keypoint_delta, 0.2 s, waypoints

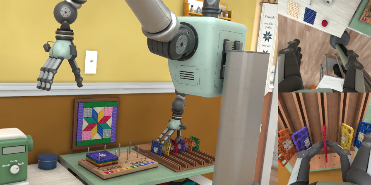R 240 557 1913, -5 100 -4, -82 -7 -57, 2, tips 0 -10 145, 23 101 131, 0 9 147, -23 102 130. L -246 151 1130, 0 100 0, 63 0 78, 126, tips 0 76 145, 23 -74 147, 0 -74 147, -23 -74 147. Base. Camera 635, 1 14 99, 100 -8 0

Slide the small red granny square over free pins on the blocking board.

R500492500497500498504501503t500511494i500494505m500481490r500494505 L500500500500500500500500500 B500500500
